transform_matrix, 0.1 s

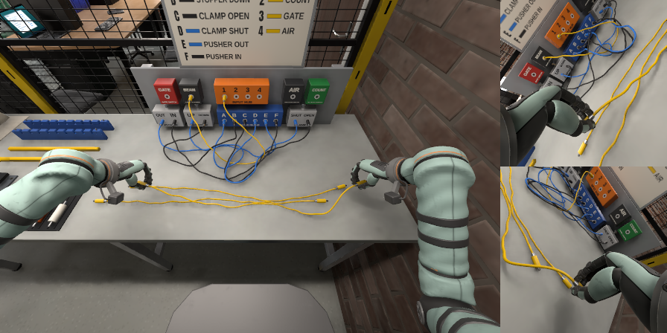R 430 -316 98, 2 -5 -100, 93 37 0, 6, tips 13 29 104, 20 47 105, 7 49 105. L 428 306 97, 2 5 -100, -95 32 0, 6, tips 12 -29 104, 20 -47 106, 6 -49 105. Base. Head 0 45. Camera 133 0 552, 62 0 -78, 0 -100 0
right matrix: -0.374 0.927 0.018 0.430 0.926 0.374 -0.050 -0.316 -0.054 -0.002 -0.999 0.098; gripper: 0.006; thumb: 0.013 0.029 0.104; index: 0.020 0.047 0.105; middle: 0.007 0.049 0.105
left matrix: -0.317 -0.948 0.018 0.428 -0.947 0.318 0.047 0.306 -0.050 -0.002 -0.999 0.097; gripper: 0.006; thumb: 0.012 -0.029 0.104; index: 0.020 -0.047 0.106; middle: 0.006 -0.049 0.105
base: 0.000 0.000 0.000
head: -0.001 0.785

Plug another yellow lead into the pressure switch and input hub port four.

right matrix: -0.374 0.927 0.018 0.430 0.926 0.374 -0.050 -0.316 -0.053 -0.002 -0.999 0.098; gripper: 0.000; thumb: 0.015 0.047 0.097; index: 0.018 0.038 0.102; middle: 0.005 0.039 0.100
left matrix: -0.317 -0.948 0.018 0.428 -0.947 0.318 0.047 0.304 -0.050 -0.002 -0.999 0.097; gripper: 0.000; thumb: 0.014 -0.048 0.097; index: 0.018 -0.037 0.102; middle: 0.005 -0.041 0.101
